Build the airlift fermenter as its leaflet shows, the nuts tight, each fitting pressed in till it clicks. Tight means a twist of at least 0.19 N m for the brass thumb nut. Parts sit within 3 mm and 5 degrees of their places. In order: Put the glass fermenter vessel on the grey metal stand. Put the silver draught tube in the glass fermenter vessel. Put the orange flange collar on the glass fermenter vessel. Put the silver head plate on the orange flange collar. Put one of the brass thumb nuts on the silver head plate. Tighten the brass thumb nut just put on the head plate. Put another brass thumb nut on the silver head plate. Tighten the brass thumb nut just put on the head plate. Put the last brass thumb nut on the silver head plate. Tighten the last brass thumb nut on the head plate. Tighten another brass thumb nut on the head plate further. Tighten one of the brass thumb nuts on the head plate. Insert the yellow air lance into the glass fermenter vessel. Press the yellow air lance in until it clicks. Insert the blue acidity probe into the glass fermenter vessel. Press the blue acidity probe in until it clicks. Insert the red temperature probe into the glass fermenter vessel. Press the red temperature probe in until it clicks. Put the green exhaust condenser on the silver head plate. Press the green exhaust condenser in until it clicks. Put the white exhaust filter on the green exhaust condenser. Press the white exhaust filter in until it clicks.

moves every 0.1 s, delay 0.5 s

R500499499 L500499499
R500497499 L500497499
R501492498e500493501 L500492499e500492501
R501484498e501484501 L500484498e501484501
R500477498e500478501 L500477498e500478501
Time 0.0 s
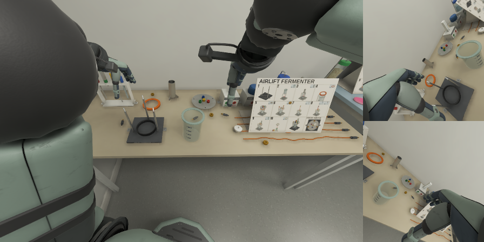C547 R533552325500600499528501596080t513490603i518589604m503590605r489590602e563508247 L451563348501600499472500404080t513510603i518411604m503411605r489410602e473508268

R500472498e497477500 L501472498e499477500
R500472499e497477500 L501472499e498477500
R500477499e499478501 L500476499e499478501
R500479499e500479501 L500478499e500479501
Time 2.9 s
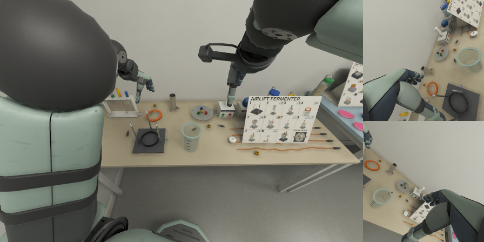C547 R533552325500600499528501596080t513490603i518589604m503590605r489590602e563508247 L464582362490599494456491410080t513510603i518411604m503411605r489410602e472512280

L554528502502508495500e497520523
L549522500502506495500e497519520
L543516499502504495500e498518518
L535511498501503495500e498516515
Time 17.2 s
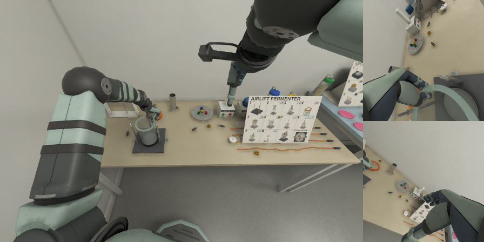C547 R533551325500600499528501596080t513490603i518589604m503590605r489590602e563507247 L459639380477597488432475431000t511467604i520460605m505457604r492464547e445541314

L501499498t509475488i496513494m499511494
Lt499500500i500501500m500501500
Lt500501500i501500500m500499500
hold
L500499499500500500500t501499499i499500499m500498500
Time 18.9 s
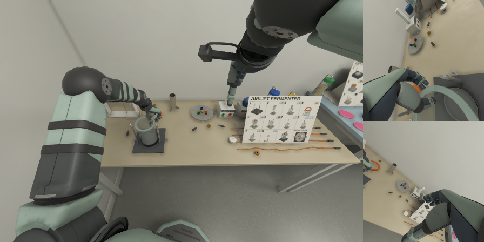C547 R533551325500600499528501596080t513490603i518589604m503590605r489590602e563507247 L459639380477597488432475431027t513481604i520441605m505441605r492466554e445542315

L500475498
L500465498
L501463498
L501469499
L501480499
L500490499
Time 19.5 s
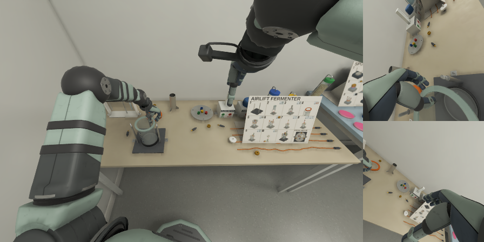C547 R533551325500600499528501596080t513490603i518589604m503590605r489590602e563507246 L459636380477597488432475431026t513480605i520441605m505441605r492466555e445538313

hold
hold
hold
hold
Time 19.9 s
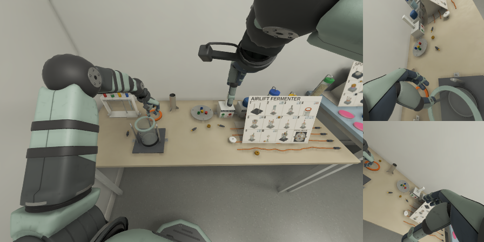C547 R533551325500600499528501596080t513490603i518589604m503590605r489590602e563507247 L459624380477597488432475431026t513480605i520441605m505441605r492466555e445533310

B504498502
B510495505
B517491508
B524487511
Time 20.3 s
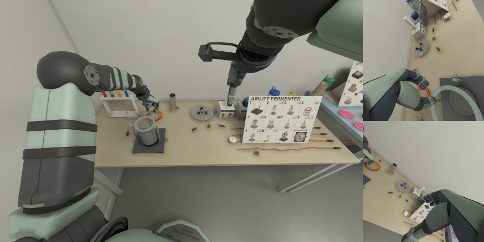C547 R533551325500600499528501596080t513490603i518589604m503590605r489590602e563507247 L459622380477597488432475431026t513480605i520441605m505441605r492466555e445532308

B532484514
B538481517
B543478520
B547476522
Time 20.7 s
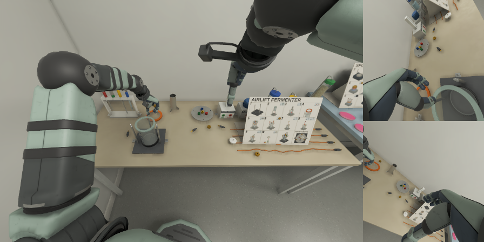C547 R533551325501600499528500596080t513490603i518589604m503590605r489590602e563508247 L459621380477597488432475431026t513480605i520441605m505441605r492466555e445532309

B551474524
B554473525
B556472526
B557472527
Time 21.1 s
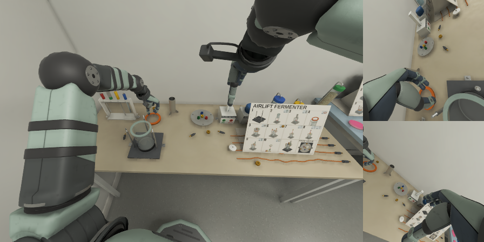C547 R533552325500600499528501596080t513490603i518589604m503590605r489590602e561508245 L459622380477597488432475431026t513480605i520441605m505441605r492466555e444532308

B557472527
B556472526
B553473524
B550474523
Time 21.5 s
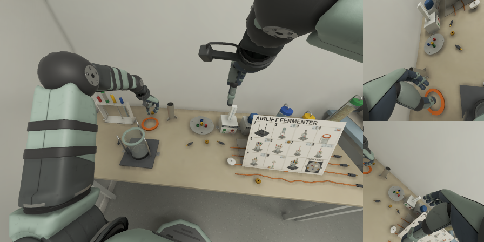C547 R533551325500600499528501596080t513490603i518589604m503590605r489590602e561508244 L459622380477597488432475431026t513480605i520441605m505441605r492466555e443532307

B547476522
B542479520
B536482517
B530484514
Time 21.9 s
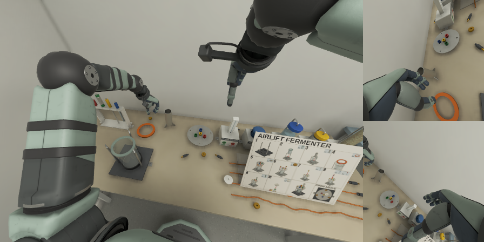C547 R533551325500600499528501596080t513490603i518589604m503590605r489590602e562507246 L459622380477596487432475431026t513480605i520441605m505441605r492466555e444532308

B524487511
B517491508
B509496505
hold
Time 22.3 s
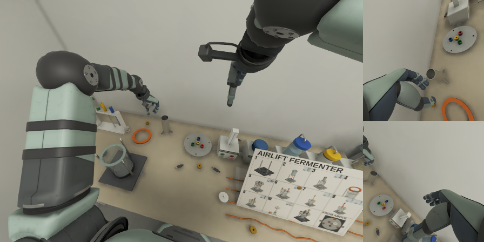C547 R533551324500600499528501596080t513490603i518589604m503590605r489590602e561507244 L458622379477596488432475431026t513480605i520441605m505441605r492466555e443532307

hold
L499499498
hold
hold
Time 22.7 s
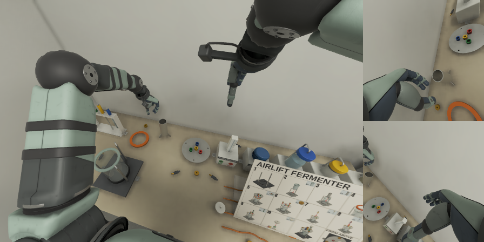C547 R533551324500600499528501596080t513490603i518589604m503590605r489590602e562507245 L458622379477596488432475431026t513480605i520441605m505441605r492466555e443531307

hold
hold
hold
hold
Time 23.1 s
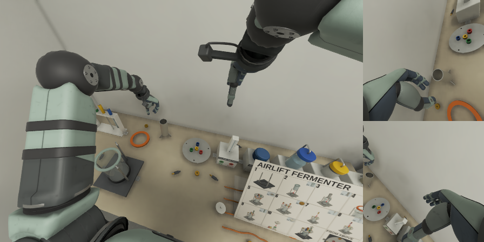C547 R533551325500600499528500596080t513490603i518589604m503590605r489590602e563507247 L459621380477597488432475431026t513480605i520441605m505441605r492466555e445532309

hold
hold
Lt499503500i499496501m500503499
Lt500511501i498487502m499513490
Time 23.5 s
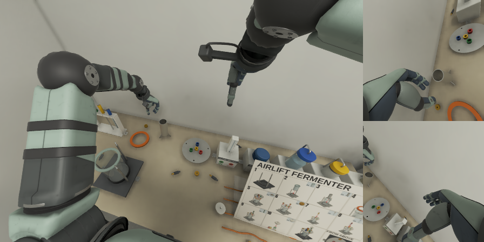C547 R533551325500600499528501596080t513490603i518589604m503590605r489590602e562507246 L459622380477596487432475431026t513480605i520441605m505441605r492466555e444532308

Lt500522500i496477500m499519476
Lt500526498i494476497m500518464
Lt500520497i495483496m501508471
Lt500511498i497492498m501502486
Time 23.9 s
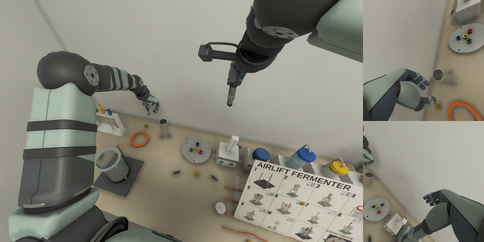C547 R533551325500600499528501596080t513490603i518589604m503590605r489590602e563507247 L459622380477597488432475431026t513480605i520441605m505441605r492466555e445532309

Lm500501495
Lm500500497
Lm500500497
L501500499t500499500i499501500
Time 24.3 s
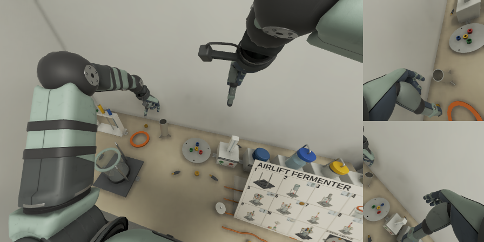C547 R533551325500600499528501596080t513490603i518589604m503590605r489590602e563507247 L459622380477597488432475431051t512503605i515416605m505463573r492466555e445532309

L505505500502494498500t500496501i499504501
L511512502504488495500t500492501i500507501
L517520504506481492500t500492501i500508501
L521525505508477490500t500494500i500507500
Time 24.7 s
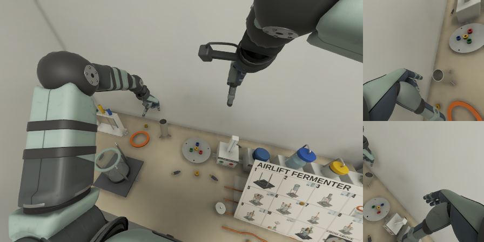C547 R533551325500600499528501596080t513490603i518589604m503590605r489590602e563507247 L459622380477597488432475431061t512511603i513411604m505463564r492466555e445532309

L521525504509476490500t500495500i500505500
L519522503509479492500t500494501i500506501
L515516502507485495500t501479500i501521500m500500498r500500498
L510510501505490497500t500499500i500499500m500500499r500500501
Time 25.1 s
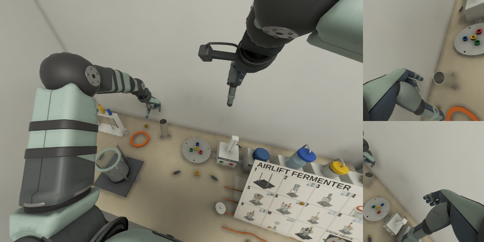C547 R533551325500600499528501596080t513490603i518589604m503590605r489590602e563507247 L462625381483598489439480423052t513505604i513417605m505463563r492466555e445533309

L505504500i500494499m500500501r500500501
L502501499501498499500m500500501
hold
hold
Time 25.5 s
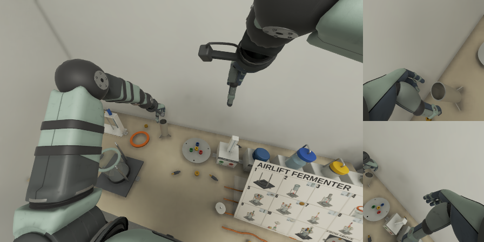C547 R533551325500600499528501596080t513490603i518589604m503590605r489590602e563507247 L470636383498600497465497406040t513497605i513426606m505463562r492466555e447537312

hold
hold
hold
L500499499
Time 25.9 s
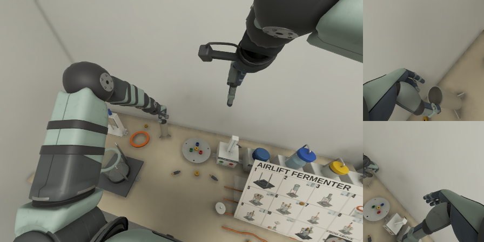C547 R533551325500600499528501596080t513490603i518589604m503590605r489590602e563507247 L472638384500600500472500404040t513497605i513424605m505463562r492466556e448538313

L500500500
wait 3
L499508499
L497518500
L498522500
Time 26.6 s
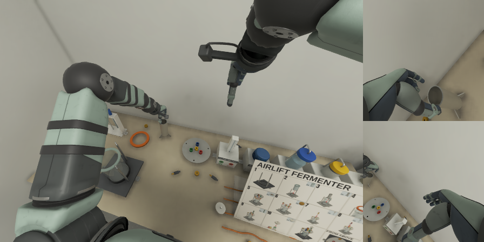C547 R533551325500600499528501596080t513490603i518589604m503590605r489590602e563507247 L472638384500600500472500404041t513498605i513424605m505463562r492466556e448539313

L499518500
L500509499
L501502499
L501499498
Lt500499500i500503500
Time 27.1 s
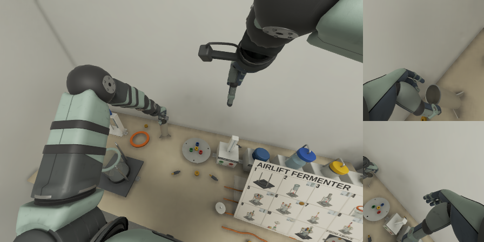C547 R533551325500600499528501596080t513490603i518589604m503590605r489590602e563507247 L471642385500600500472500404041t513498605i513424605m505463562r492466556e448541315

Lt500496500i500506500
Lt500492500i500509500
Lt500490500i500510500
Lt500490500i500511500
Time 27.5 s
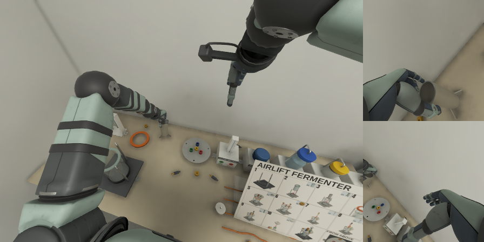C547 R533551325500600499528501596080t513490603i518589604m503590605r489590602e563507246 L471647385500600500472500404041t513498605i513424605m505463562r492466556e449545316

Lt500501500i500501500
Lt501493499i501507499m500500498r500500498
Lt501485498i502514497m500500497
Lt501481497i502517496r500500497
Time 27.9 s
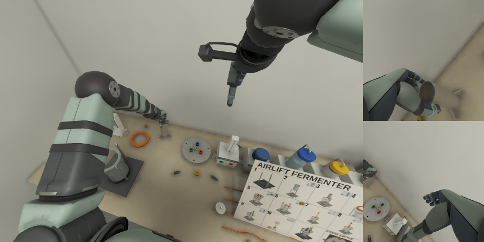C547 R533551325500600499528501596080t513490603i518589604m503590605r489590602e563507247 L471647385500600500472500404035t513494605i513430605m505463562r492466556e449545316

Lt501479497i502520496m500500497
Lt501478496r500500498
Lm500500497r500500498
Li502520495r500500498
L501496499
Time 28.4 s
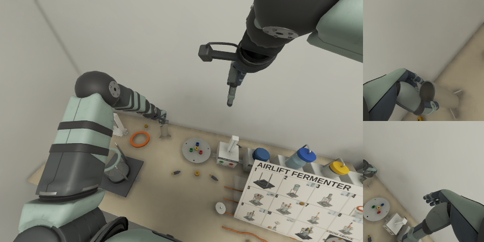C547 R533551325500600499528501596080t513490603i518589604m503590605r489590602e563507247 L471647385500600500472500404028t513490604i513436605m505463560r492466554e449545316

L500484499m500500498r500500498
L500469499
L501453499
L501444497t503479496m500499498r500499498
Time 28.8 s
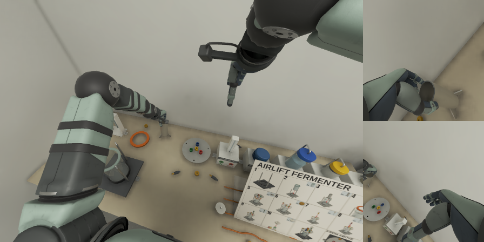C547 R533551325500600499528501596080t513490603i518589604m503590605r489590602e563507247 L471647385500600500472500404027t512489604i513436605m505463557r492466551e449545316

L500440497
L499442496
L496447494
L493452490500501501500t501479496r500499499
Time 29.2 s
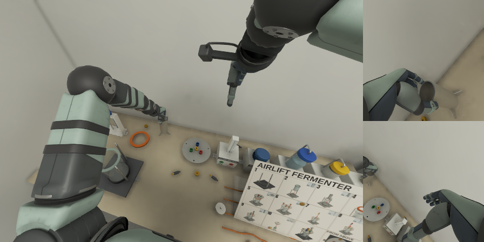C547 R533551325500600499528501596080t513490603i518589604m503590605r489590602e563507246 L471639384500600500472500404027t512489604i513436605m505463555r492466549e448541314

L487461484499503500500
L482469478500505500500
L476476471500506500500
L473479466500507500500
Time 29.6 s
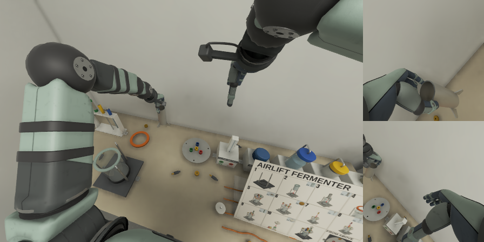C547 R533551325500600499528501596080t513490603i518589604m503590605r489590602e563507247 L471616384500600500472501404028t514489604i513436605m505462553r492465547e446527305

L470480462500507500500
L468480460500508500500
L471482463499507500500
L474485467499506500500e508487474
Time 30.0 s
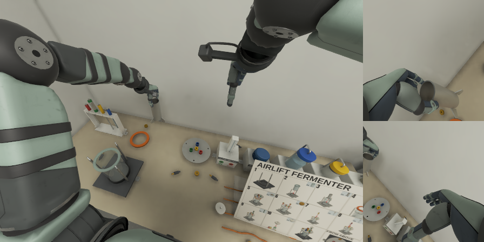C547 R533551325500600499528501596080t513490603i518589604m503590605r489590602e563507246 L464601377500600500467500406028t514489604i513436605m505462553r492464547e441518295

L474485468500506500500e537484482
L472481464500507501500e544486486
L470480459500508500500e530492489
L466483457500509500500e516496492
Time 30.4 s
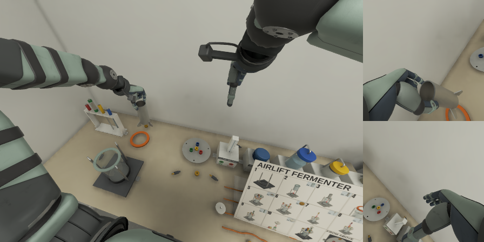C547 R533551325500600499528501596080t513490603i518589604m503590605r489590602e563507247 L450593360500600500456500410028t514489604i513436605m505462553r492464547e427510277

L464487457500509500500e505498496
L465491459499508500500e500500500
L468495462499508500500e497502506
L473501466499507500500e494504512
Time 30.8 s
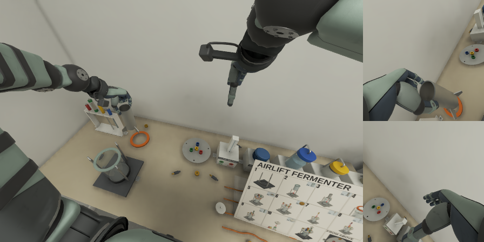C547 R533551325500600499528501596080t513490603i518589604m503590605r489590602e563507247 L440588348500600500449500414028t514489604i513436605m505462553r492464547e439505270

L479507472499506500500e493505516
L484510479499504500500e492506515
L489517485500503500500e490506514
L494529491
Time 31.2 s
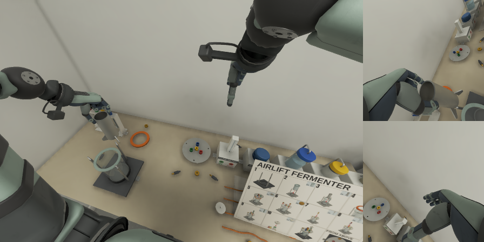C547 R533551325500600499528501596080t513490603i518589604m503590605r489590602e563507247 L425583332500600501439501421028t514489604i513436605m505462553r492464547e443504267

L498536495
L500530498
L501518499t500479497i502521495
hold
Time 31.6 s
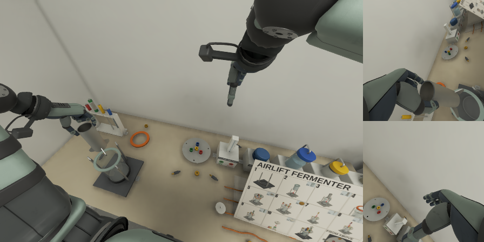C547 R533551325500600499528501596080t513490603i518589604m503590605r489590602e563507247 L416586322500600500433500426028t514489604i513436605m505462553r492464547e441505272

hold
L501498497
hold
hold
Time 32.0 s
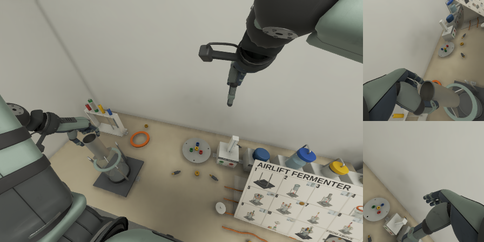C547 R533552325500600499528501596080t513490603i518589604m503590605r489590602e563508247 L415600320501600500432501426028t514489604i513436605m505462553r492464547e436509279

hold
hold
hold
hold
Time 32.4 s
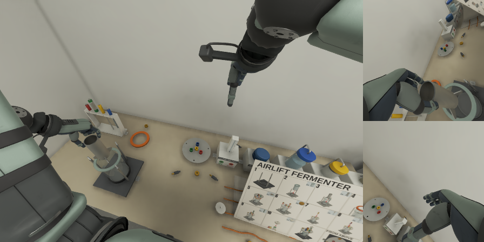C547 R533551325500600499528501596080t513490603i518589604m503590605r489590602e563508247 L415601320500600500432501426028t513490605i513436605m505462553r492464547e435510281

hold
L501497498
hold
hold
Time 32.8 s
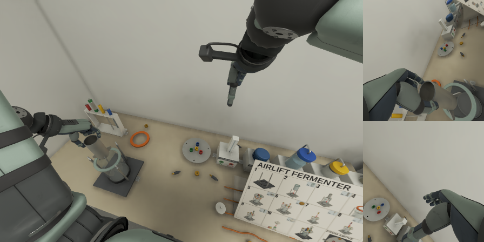C547 R533552325500600499528501596080t513490603i518589604m503590605r489590602e563508247 L415601320501600500432500426028t512490605i513436605m505462553r492464547e435510281

hold
L502499498500499501500
L503501498500497501500
L503502498500496502500
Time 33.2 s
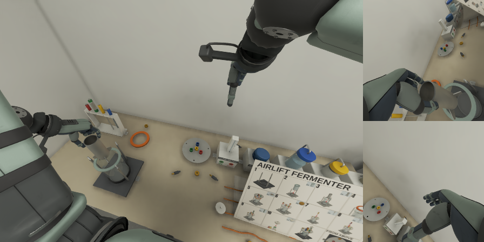C547 R533551325500600499528501596080t513490603i518589604m503590605r489590602e563508247 L415601320500600500432500426028t512490605i513436605m505462553r492464547e436510281

L502502498501496502500
L502502498
L501502498t503479496
L501502498
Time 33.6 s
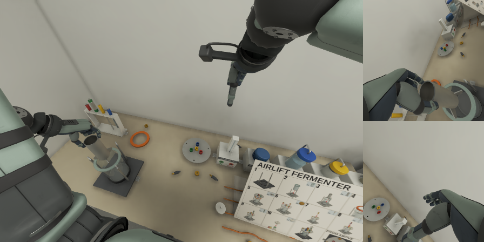C547 R533551325500600499528501596080t513490603i518589604m503590605r489590602e563508247 L416601320500600500433500426028t512490605i513436605m505462553r492464547e436510281

L500502498
L501503498
L501502499
L501501499
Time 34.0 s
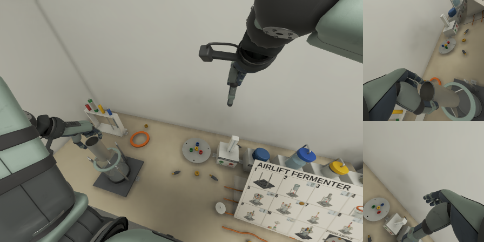C547 R533552325500600499528501596080t513490603i518589604m503590605r489590602e563508247 L416603320498600501437499423028t513490605i513436605m505462553r492464547e438509281

Lt500479496
hold
hold
L501509498
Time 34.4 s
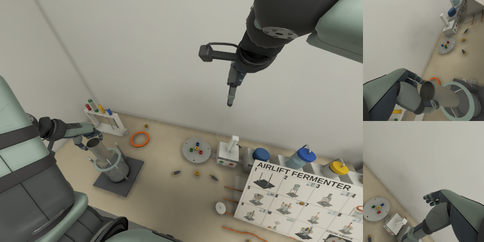C547 R533551325500600499528501596080t513490603i518589604m503590605r489590602e563508247 L416605320498600501437499423028t514489605i513436605m505462553r492464547e437510283

L501522498
L501537499
L500546499
L500550499
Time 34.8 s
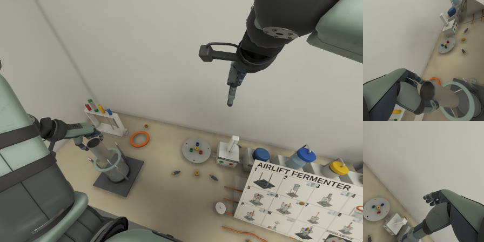C547 R533552325500600499528501596080t513490603i518589604m503590605r489590602e563508247 L416605320498600501436499423028t514489605i513436605m505462553r492464547e437510283

L501547498e475533526
L501538498
L501529498
L501518499
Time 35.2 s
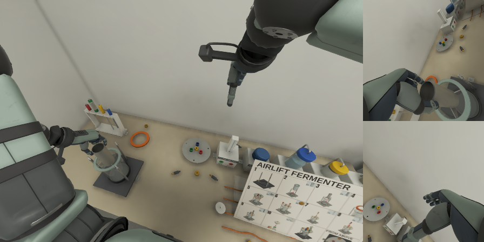C547 R533551325500600499528501596080t513490603i518589604m503590605r489590602e563508247 L416617320498600501436499423028t514489605i513436605m505462553r492464547e432514288

L501512498
L501508498
L501506499
hold
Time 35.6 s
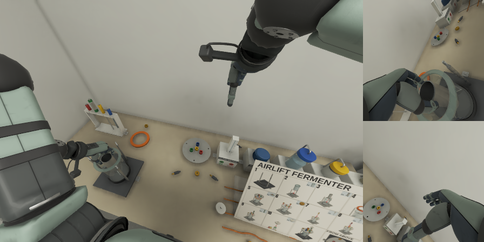C547 R533551325500600499528501596080t513490603i518589604m503590605r489590602e563508247 L416636319498600501437500423028t514489605i513436605m505462553r492464547e422527298

hold
hold
L501500499t500484498i501516497
Lt500495500i500505500
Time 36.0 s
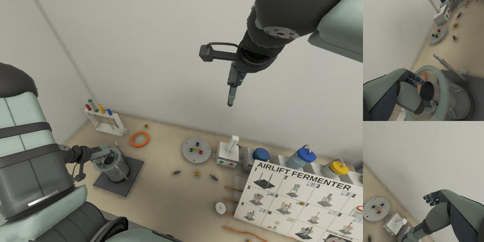C547 R533551325500600499528501596080t513490603i518589604m503590605r489590602e563508247 L416642319498600501437500423028t514489605i513436605m505462553r492464547e417533300

L501499498t500501500i500499500
hold
Li501499500
Lt501500500
Lt500503500i500497500
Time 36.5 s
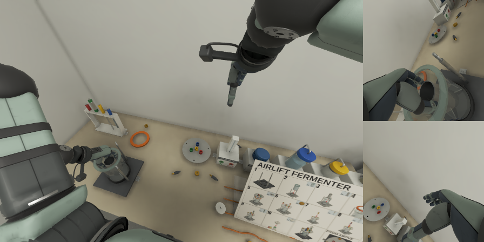C547 R533551325500600499528501596080t513490603i518589604m503590605r489590602e563508247 L416642320498600501437500423028t513490605i513436605m505462553r492464547e417533301

Lt500506500i500493500m500501503r500501502
Lt500504500m500501506r500502505
Lt500501500i500497500m500501506r500502505
Lm500500505r500501505
Lt499499500m500500504r500500504
